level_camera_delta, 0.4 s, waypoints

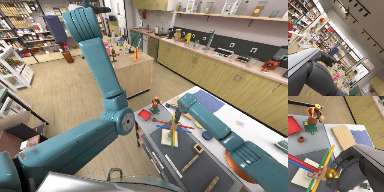R 220 561 354, -9 95 -30, 42 31 85, 25, tips 15 26 124, 24 67 125, 6 67 125. L -194 17 505, 27 -5 96, 96 0 -27, 96, tips 15 12 123, 21 -106 124, 4 -106 125. Base. Camera 852, 0 69 72, 100 0 0

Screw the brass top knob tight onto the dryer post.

R501500499500533500487t500499500i500501500m500501500 L500500500t500500500 B500500500
